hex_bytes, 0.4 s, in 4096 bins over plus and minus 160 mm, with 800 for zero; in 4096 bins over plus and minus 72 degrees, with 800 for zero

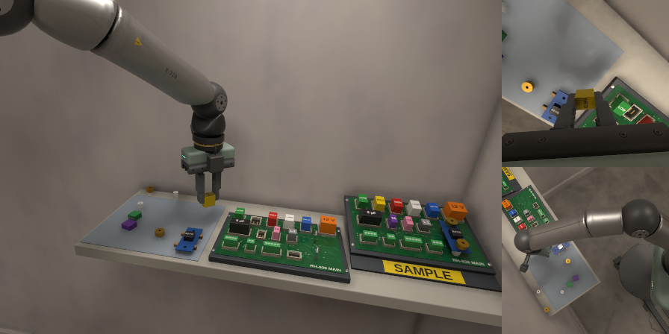R -82 323 611, 0 100 0, 84 0 54, 27. Base. Camera 401, 2 37 93, 100 -6 0

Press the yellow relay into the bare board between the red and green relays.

559B608287FF7FC408FFF800800800
